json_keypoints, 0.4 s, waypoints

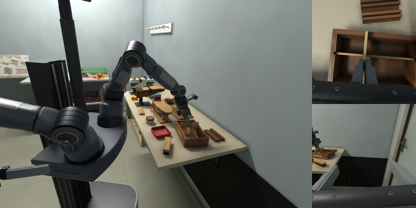R 174 -481 1091, 91 42 -7, 42 -89 16, 110. L 534 194 900, 37 10 -92, 26 -97 0, 4. Base. Camera 418 -653 1358, -10 92 -38, 99 12 5
{"right": {"points": [65.3, -530.7, 1099.4, 146.7, -422.8, 1080.7, 201.5, -538.8, 1101.5]}, "left": {"points": [489.7, 182.2, 1010.6, 537.0, 182.7, 899.6, 530.7, 205.8, 899.6]}, "base": [0.0, 0.0, 0.000]}

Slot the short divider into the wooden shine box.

{"right": {"points": [65.6, -530.8, 1099.3, 147.1, -422.9, 1080.5, 201.8, -538.9, 1101.4]}, "left": {"points": [488.1, 181.6, 997.0, 536.2, 184.4, 886.6, 530.9, 203.9, 886.6]}}
